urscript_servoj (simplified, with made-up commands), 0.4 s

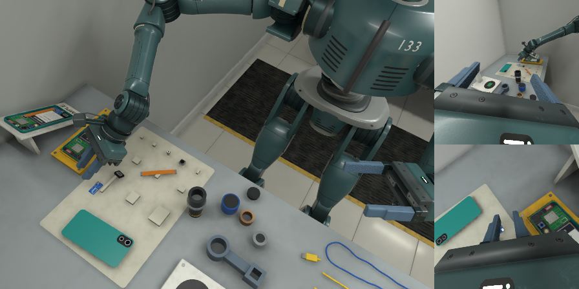R joints 70 64 -89 90 -141 52 72, 584 -447 53, 61 -28 -74, -42 -91 0, 27. L joints 9 12 8 137 -104 74 -49, 402 103 277, 49 -87 -7, -83 -44 -36, 110. Torso joints 378. Base. Camera 808 -13 773, -54 -24 -81, -53 84 11
right: servoj([1.2213, 1.1218, -1.5557, 1.5690, -2.4615, 0.9066, 1.2632])
right: rq_move(192)
left: servoj([0.1545, 0.2130, 0.1359, 2.3838, -1.8067, 1.2961, -0.8624])
left: rq_move(0)
set_torso([0.378])
set_base([0.000, 0.000, 0.0000])

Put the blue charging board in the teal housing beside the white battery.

right: servoj([1.2651, 1.1409, -1.6410, 1.5305, -2.3190, 0.6418, 0.9451])
left: servoj([0.1558, 0.2132, 0.1353, 2.3848, -1.8077, 1.2965, -0.8602])
